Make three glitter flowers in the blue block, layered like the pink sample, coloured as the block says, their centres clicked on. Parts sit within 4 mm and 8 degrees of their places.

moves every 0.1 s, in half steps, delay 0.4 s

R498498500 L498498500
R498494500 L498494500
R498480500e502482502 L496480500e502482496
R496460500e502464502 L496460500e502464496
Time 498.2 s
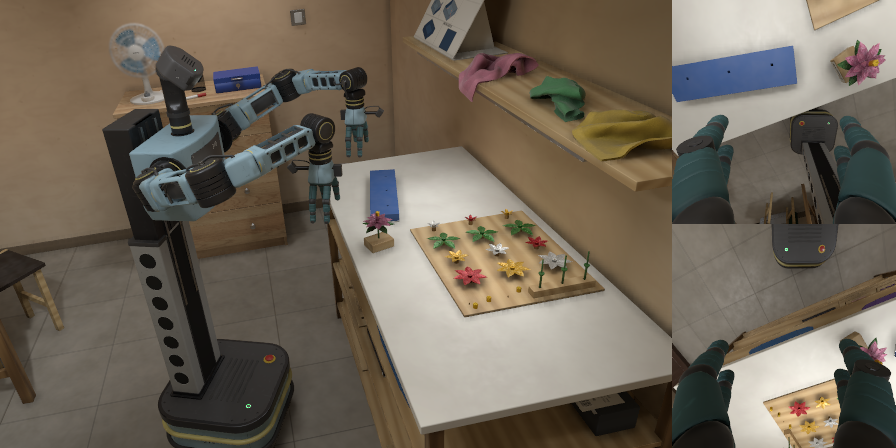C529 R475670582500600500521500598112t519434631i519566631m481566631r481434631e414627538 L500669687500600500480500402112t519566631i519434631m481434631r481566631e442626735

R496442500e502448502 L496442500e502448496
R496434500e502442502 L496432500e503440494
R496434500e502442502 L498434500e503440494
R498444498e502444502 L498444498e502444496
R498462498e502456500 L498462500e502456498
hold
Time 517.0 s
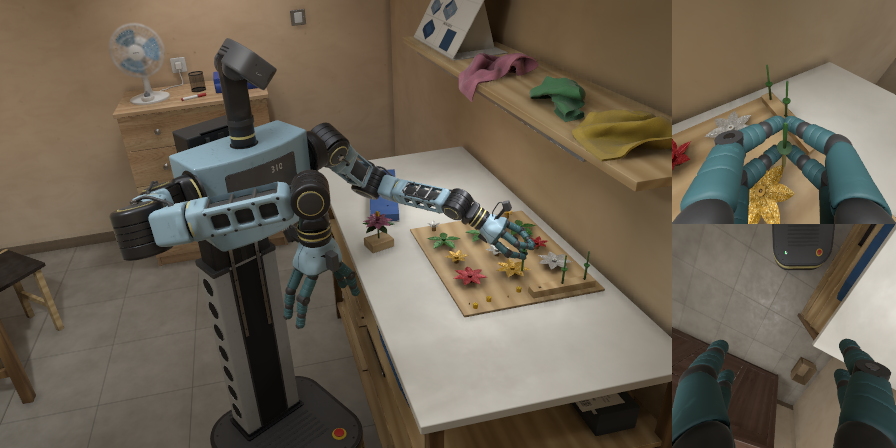C529 R478655458500600500576500565112t519434631i519566631m481566631r481434631e402612461 L606708578580550468463500407000t519507630i519493630m481491631r481510631e502682644

L433494644502454501500e394506497
L434496642500454500500e398502493
L434496642501454498500e403500489
L434496642501454498500e409496486
L434496642501454498500e416494482
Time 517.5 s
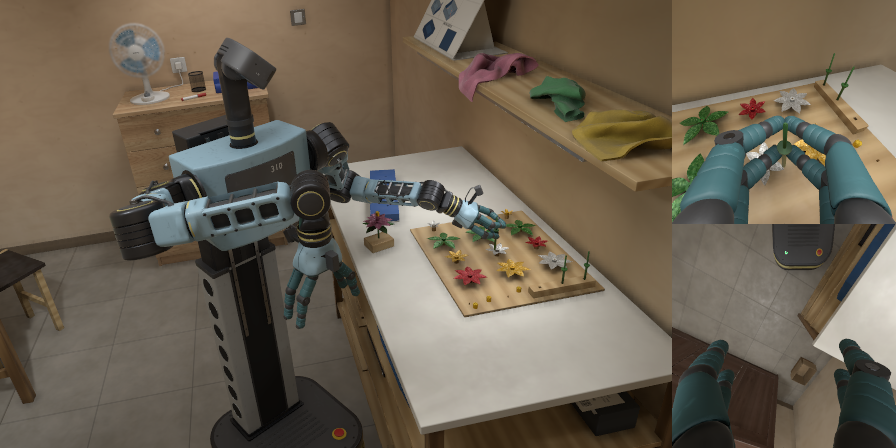C529 R478655458500600500576500565112t519434631i519566631m481566631r481434631e402612461 L594707606586550493492500400000t519507630i519493630m481491631r481510631e479685647

L432496641502454501500e424492480
L432496641502454501500e431492480
L434496642502454501500e440492480
L434496642501454498500e449492480
L434494642501454498500
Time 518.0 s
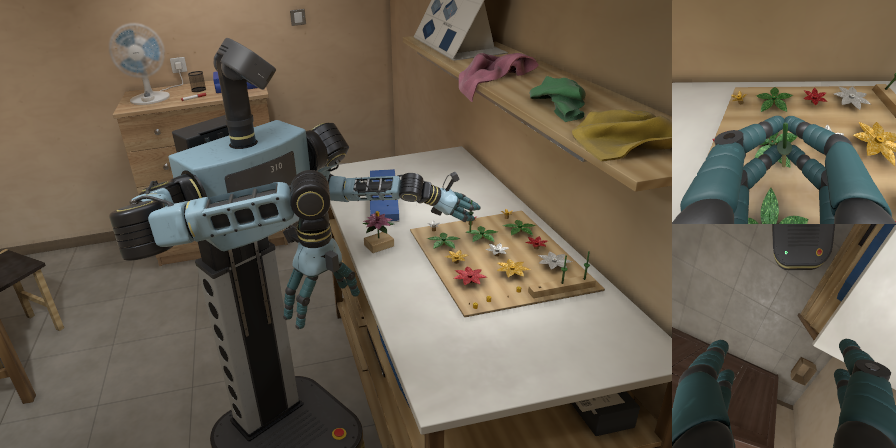C529 R478655458500600500576500565112t519434631i519566631m481566631r481434631e402612461 L583706631585550516518500402000t519507630i519493630m481491631r481510631e465684646

L434496642501454498500e465510464
L432496641500454500500e475514463
L432498641500454500500e484512471
L433496639502454501500e492506486
L432498641502454501500e497502496
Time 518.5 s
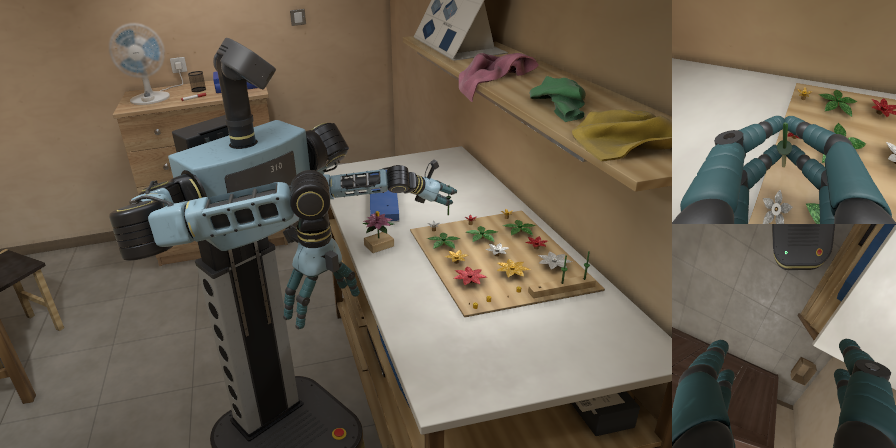C529 R478655458500600500576500565112t519434631i519566631m481566631r481434631e402612461 L569705662576550542549500413000t519507630i519493630m481491631r481510631e451682641

L434496642500454500500e505502503
L434496642500454500500e511500509
L434496642500454500500e517500514
L433496639500454500500e522498517
L433496639501454498500
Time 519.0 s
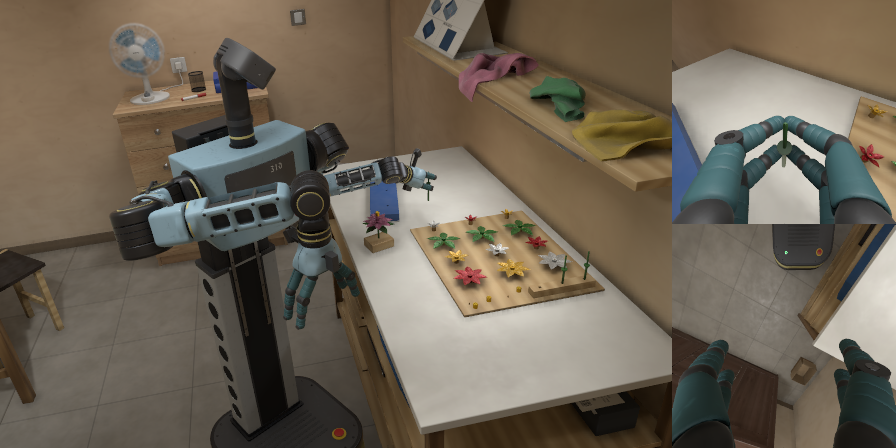C529 R478655458500600500576500565112t519434631i519566631m481566631r481434631e402612461 L556705689560550563572500431000t519507630i519493630m481491631r481510631e449682639

L435494640503456499500e544514511
L434496642502454501500
L434496642500454500500
L433496639500454500500
L434496637500456500500e559482542
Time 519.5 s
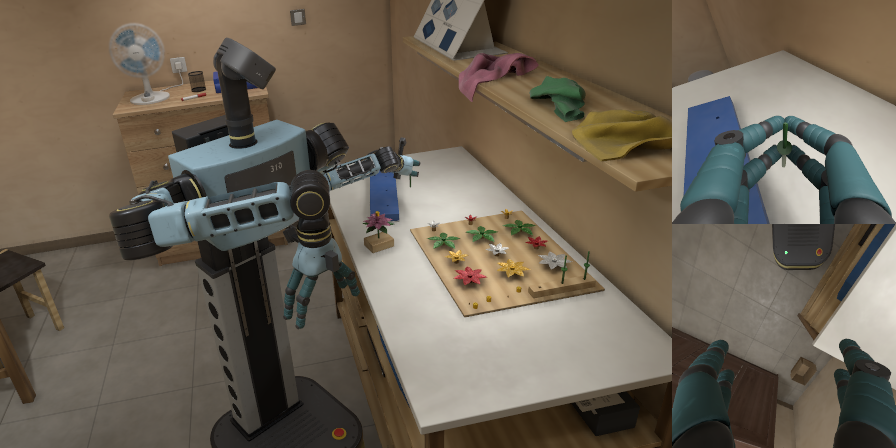C529 R478655458500600500576500565112t519434631i519566631m481566631r481434631e402612461 L544704717539550578589500455000t519507630i519493630m481491631r481510631e453682642

L436496629500458500500e560474545
L446498608500464500500e553472541
L459496580500472500500
L476498546
L487498523
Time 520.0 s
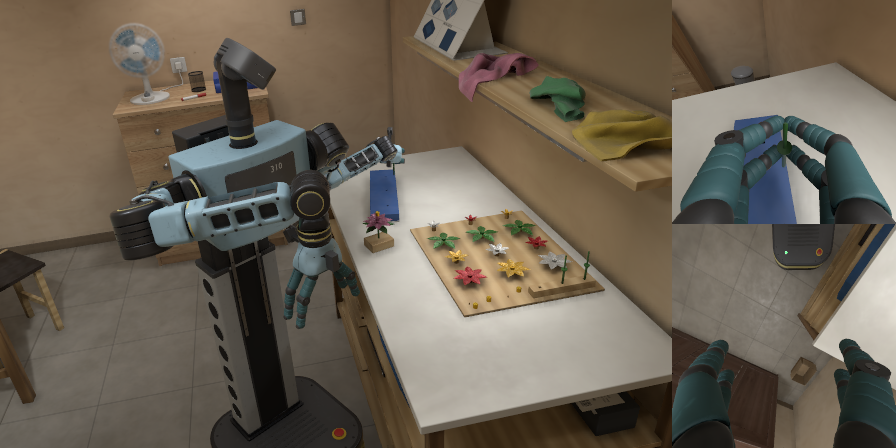C529 R478655458500600500576500565112t519434631i519566631m481566631r481434631e402612461 L531703745515550585599500483000t519507630i519493630m481491631r481510631e465681648

hold
hold
hold
hold
hold
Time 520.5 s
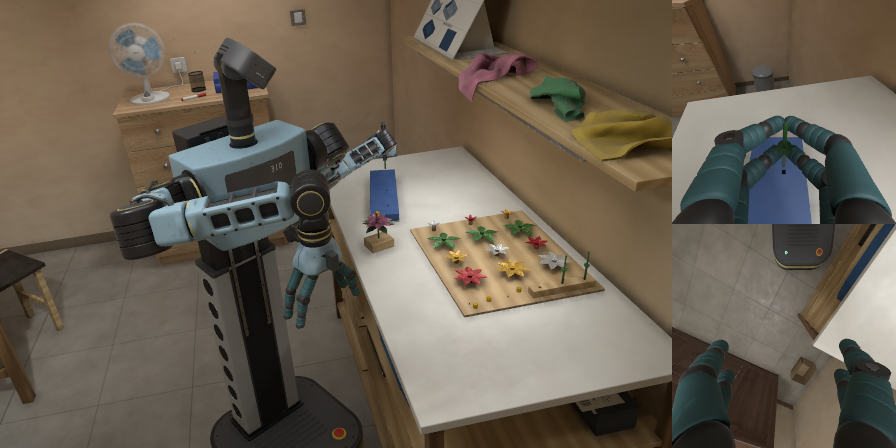C529 R478655458500600500576500565112t519434631i519566631m481566631r481434631e402612461 L526703755504550586600500495000t519507630i519493630m481491631r481510631e470678652

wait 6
L498500499
hold
hold
L498512499
L499526497
L498536495
L498536495
L497526496
L498516499
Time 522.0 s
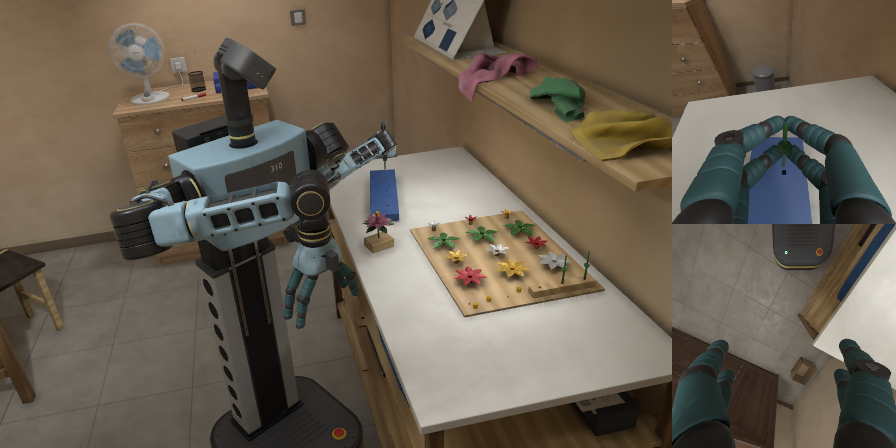C529 R478655458500600500576500565112t519434631i519566631m481566631r481434631e402612461 L526705755504550586600500495000t519507630i519493630m481491631r481510631e471679652

L497510501
L497506501
L498506499
L498508499
L498512499
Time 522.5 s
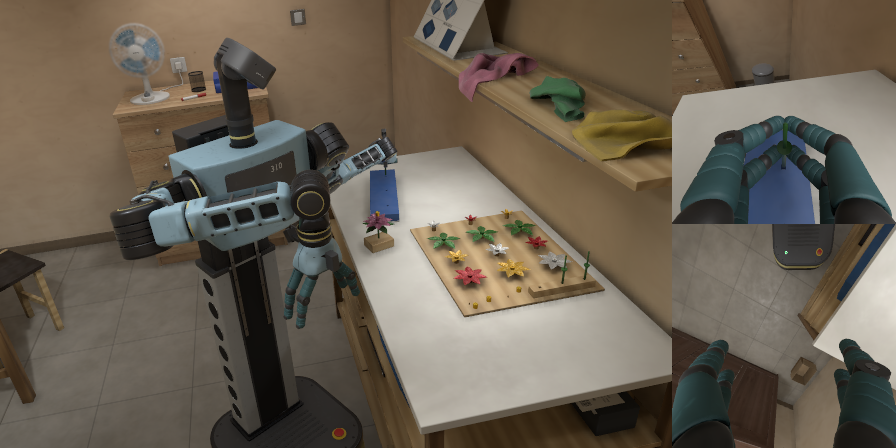C529 R478655458500600500576500565112t519434631i519566631m481566631r481434631e402612461 L526710755504550586600500495000t519507630i519493630m481491631r481510631e472680651

L497516498
L497522498
L496528500
L497530501
L498526499
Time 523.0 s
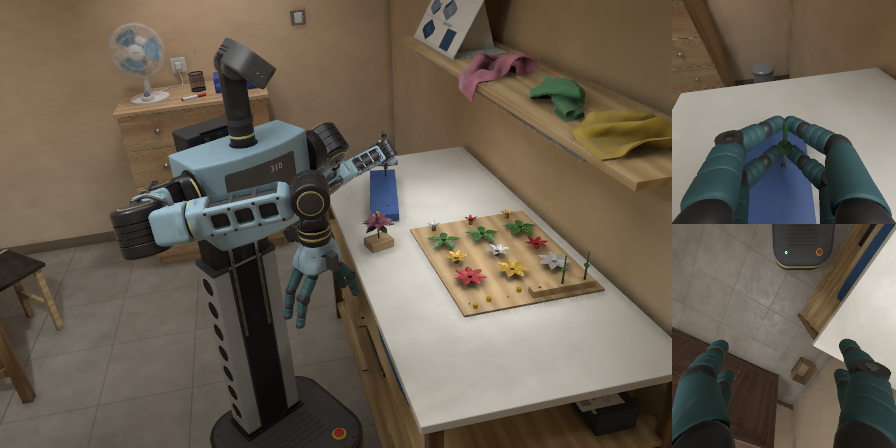C529 R478655458500600500576500565112t519434631i519566631m481566631r481434631e402612461 L526712754504550586600500495000t519507630i519493630m481491631r481510631e472681650

hold
L498508499
hold
hold
hold
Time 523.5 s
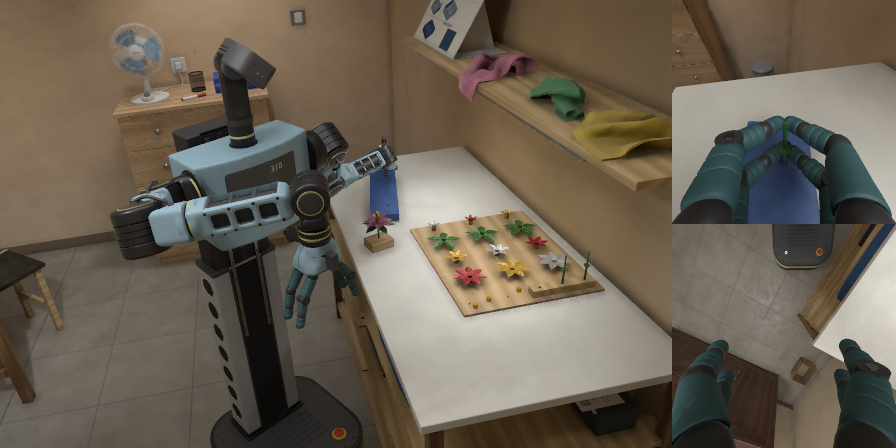C529 R478655458500600500576500565112t519434631i519566631m481566631r481434631e402612461 L526717754504550586600500495000t519507630i519493630m481491631r481510631e474682650

Lr500496498
Lt500502500i500499500m500501499r500499499
Lt500509501i500491501m500493500r500506500
Lt500513501i500486501m500488500r500510500
Lt500511501r500510501
hold
Lr500503500
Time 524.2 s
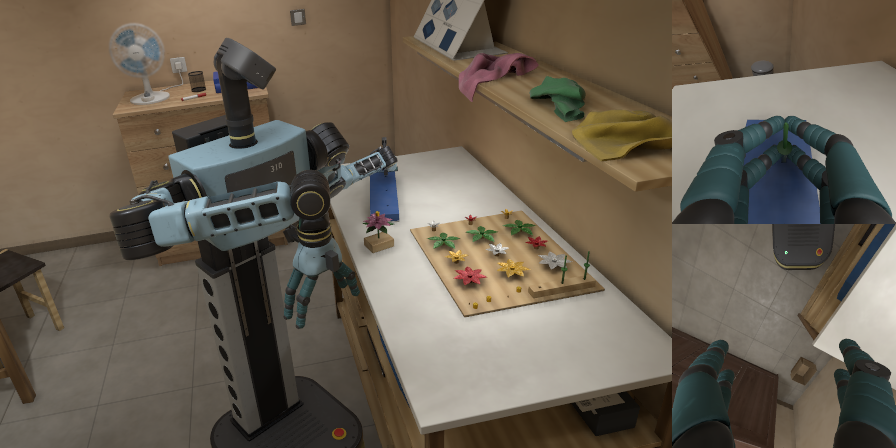C529 R478655458500600500576500565112t519434631i519566631m481566631r481434631e402612461 L526718754504550586600500495000t519508630i519493630m481491631r481510631e474682649

hold
L497496496i500499500
L497486477e479506493
L497474452e462512481
L506458421501506498500e447520468
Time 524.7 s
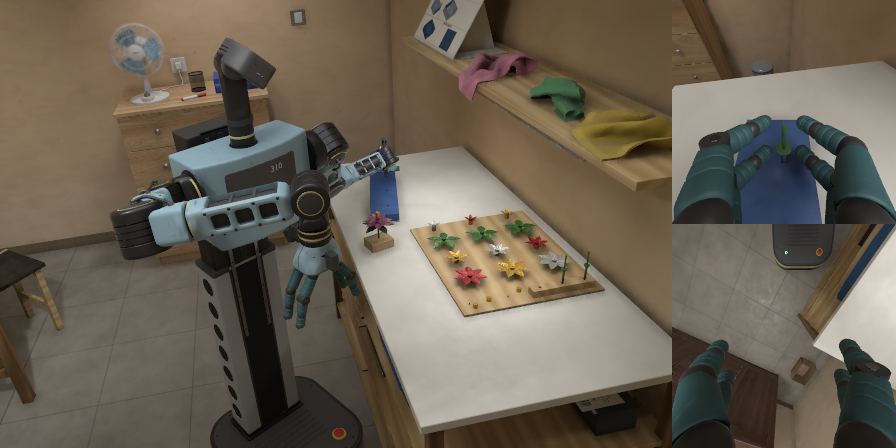C529 R478655458500600500576500565112t519434631i519566631m481566631r481434631e402612461 L526718754504550586600500495025t519521631i519480631m481479631r481521631e474682649

L517450397501512498500e441522458
L535458380500524500500e441522453
L553470374500534500500e447520456
L565482372500540500500e454516460
L571488370500542500500e459512463
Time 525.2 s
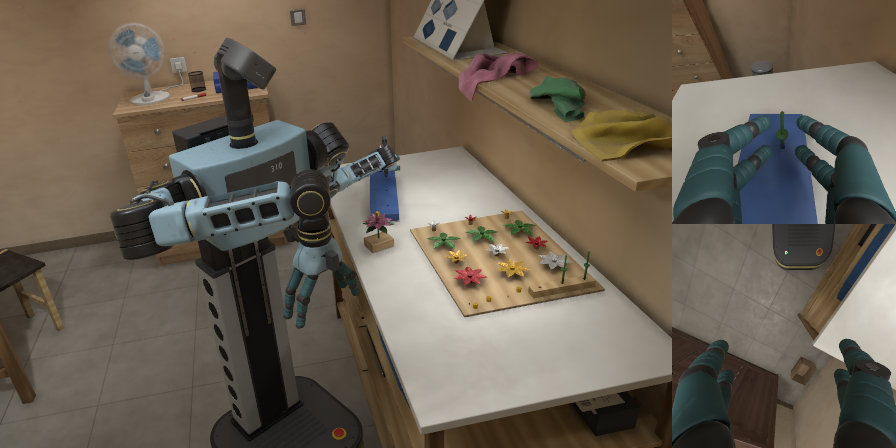C529 R478655458500600500576500565112t519434631i519566631m481566631r481434631e402612461 L527714747505550586600500494026t519521631i519479631m481479631r481521631e469684647

L574490369500544500500e465508469
L574490369500544500500e470506472
L574490369498546499500e474504476
L574490369498546499500e480502482
L573490371498546499500e485500487
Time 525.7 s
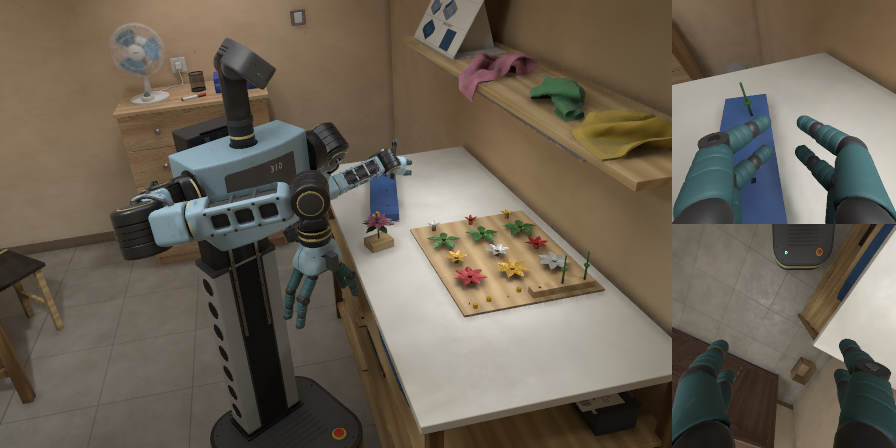C529 R478655458500600500576500565112t519434631i519566631m481566631r481434631e402612461 L540708719527550583595500469026t519521631i519479631m481479631r481521631e458688637

L573490371500546500500e492500493
L573490371500544500500e497500498
L574490369498546499500e505502503
L575490370498546499500e512502507
L575490370498546499500e517502510
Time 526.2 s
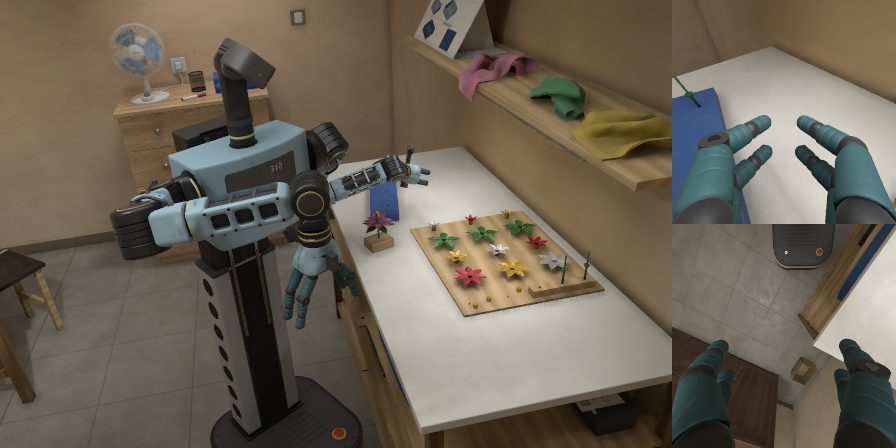C529 R478655458500600500576500565112t519434631i519566631m481566631r481434631e402612461 L555707694550550571582500442026t519521631i519479631m481479631r481521631e454688634

L573490371500546500500e524502514
L574490369498546499500e532502516
L574490369498546499500e540502518
L574488369498546499500e548502520
L573488371500546500500e556502522
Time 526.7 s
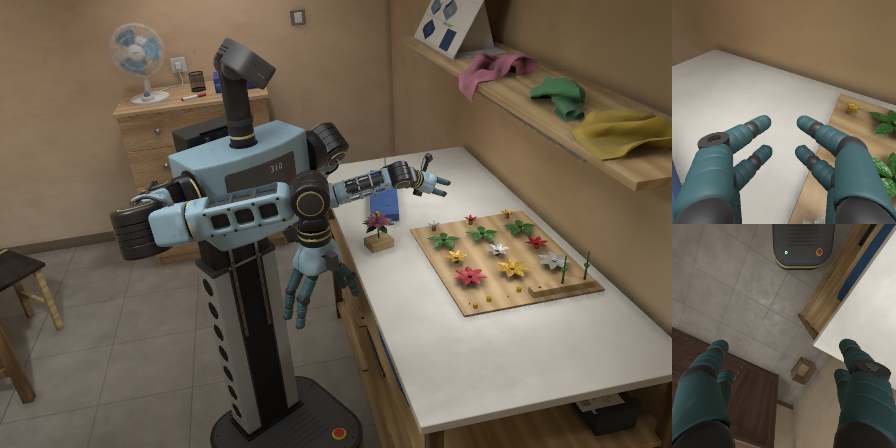C529 R478655458500600500576500565112t519434631i519566631m481566631r481434631e402612461 L570705668569550553561500421026t519521631i519479631m481479631r481521631e457689635

L573488371500546500500e563502522
L575488370500546500500e571500521
L575488370498546499500e579498519
L575488370498546499500e584494518
L573488371498546499500e591492514
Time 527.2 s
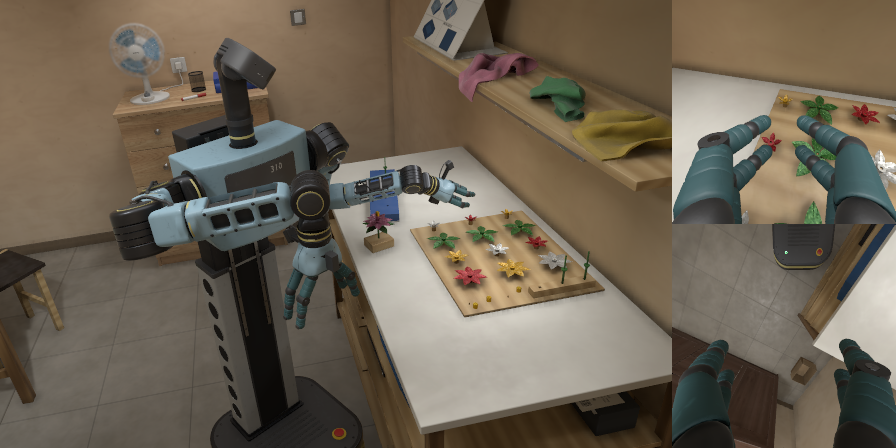C529 R478655458500600500576500565112t519434631i519566631m481566631r481434631e402612461 L585703642581550531535500406026t519521631i519479631m481479631r481521631e466690638

L573488371500546500500e594488512
R497500501 L573488371500546500500e601484509
L574486369500546500500e605478504
L573486371498546499500e608474499
L573486371498546499500e610466493
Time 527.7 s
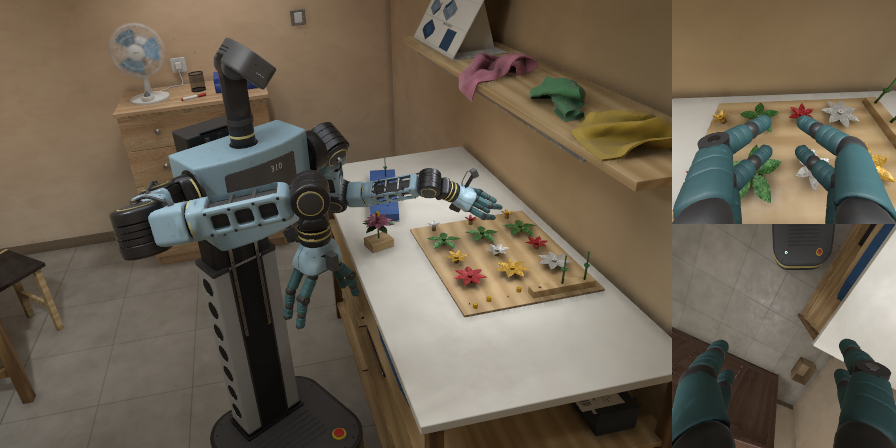C529 R478655458500600500576500565112t519434631i519566631m481566631r481434631e402612461 L600701616586550505506500400026t519521631i519479631m481479631r481521631e482689641

L573486371498546499500e613460488
L574486369500546500500e615452480
L573486371500544500500e617446472
L572486376500544500500
L568486382498542499500
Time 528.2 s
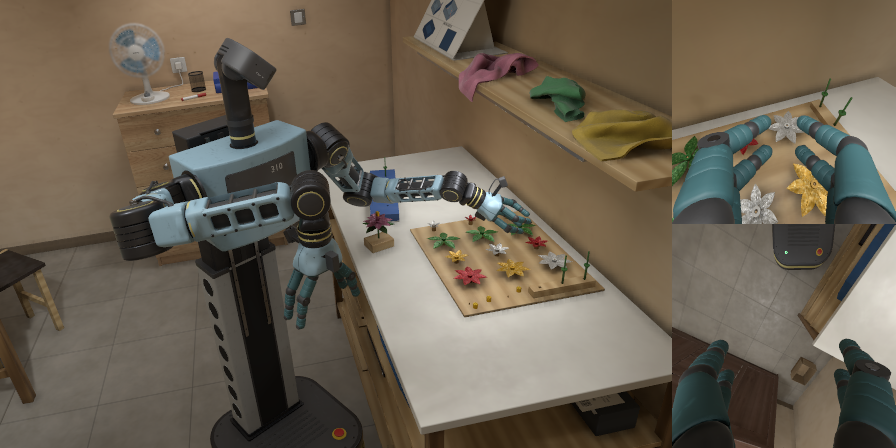C529 R478655458500600500576500565112t519434631i519566631m481566631r481434631e402612461 L613700593585550482479500402026t519521631i519479631m481479631r481521631e499686640

L557486406498536499500
L543486432498526499500
L523488463
L510492483
L503494495501504498500
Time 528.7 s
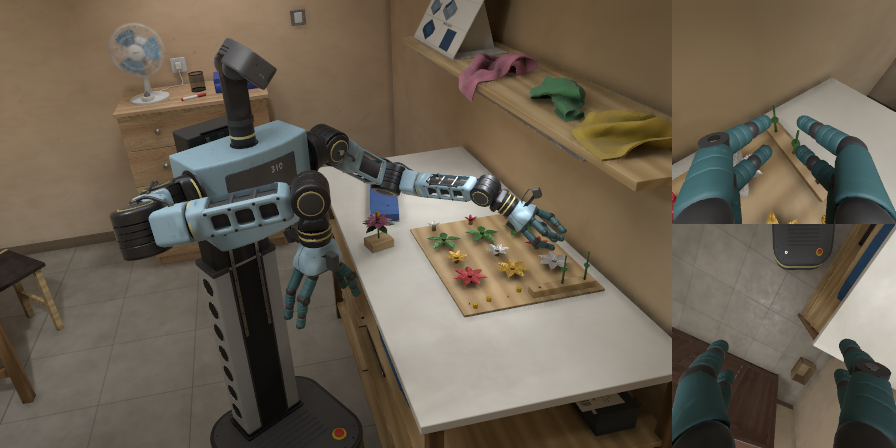C529 R478655458500600500576500565112t519434631i519566631m481566631r481434631e402612461 L627699567576550458452500412026t519521631i519479631m481479631r481521631e521677634

hold
hold
hold
hold
hold
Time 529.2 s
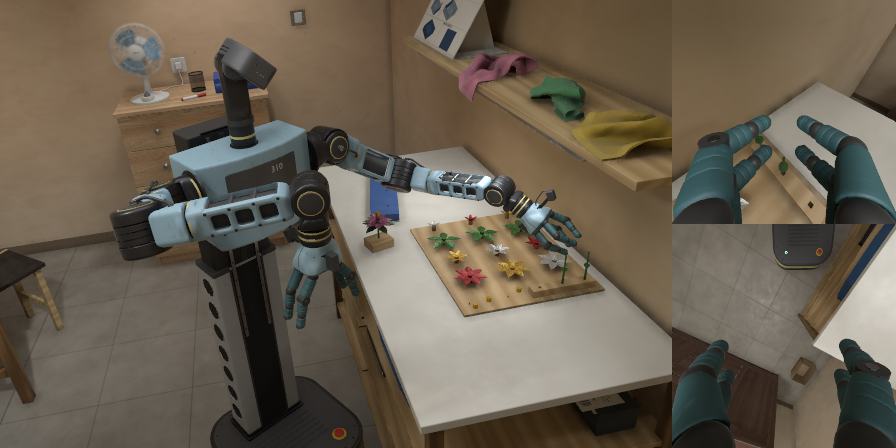C529 R478655458500600500576500565112t519434631i519566631m481566631r481434631e402612461 L632697560572550452444500417026t519521631i519479631m481479631r481521631e528672629

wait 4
L496518500
L496542500
L496570500
L497584501
L497586501
L497576501t500494500i500505500m500504500r500495500
L496554500
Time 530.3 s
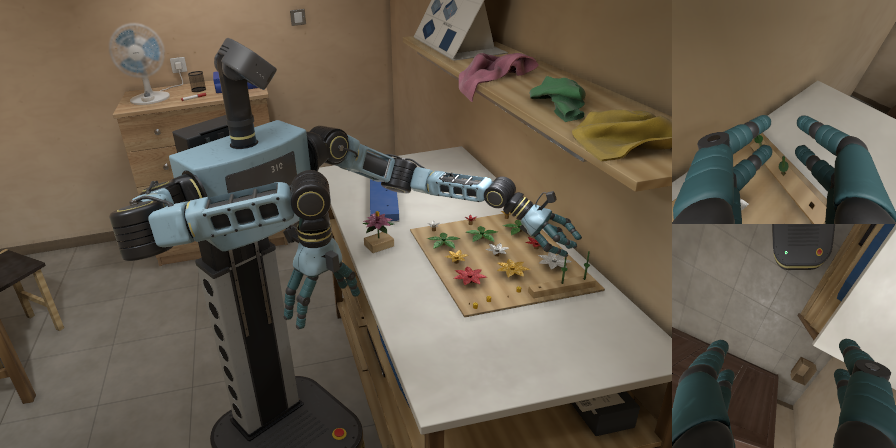C529 R478655458500600500576500565112t519434631i519566631m481566631r481434631e402612460 L632700560572550451444500417026t519521631i519479631m481479631r481521631e528673629

L496530500t500494500i500505500m500504500
L496514500t500494500i500505500m500504500r500495500
Lt500494500i500505500m500504500r500495500
Lt500494500i500505500m500504500r500495500
Lt500494500i500505500m500504500r500495500
